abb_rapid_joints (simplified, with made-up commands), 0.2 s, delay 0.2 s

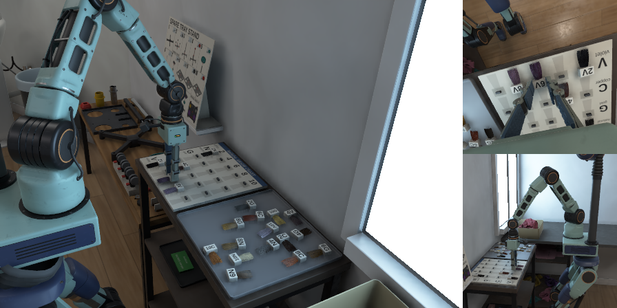R joints -50 37 -23 116 26 33 10, 403 222 45, -1 0 -100, 2 100 0, 31. Torso joints 360. Base. Camera -31 -864 760, 45 75 -48, 87 -49 5
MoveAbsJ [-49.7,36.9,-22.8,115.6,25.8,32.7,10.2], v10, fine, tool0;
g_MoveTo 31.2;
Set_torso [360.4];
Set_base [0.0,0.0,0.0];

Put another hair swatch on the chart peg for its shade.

MoveAbsJ [-48.9,38.1,-22.0,115.5,26.4,31.6,9.6], v30, fine, tool0;
g_MoveTo 0.0;
Set_base [0.0,0.1,0.0];
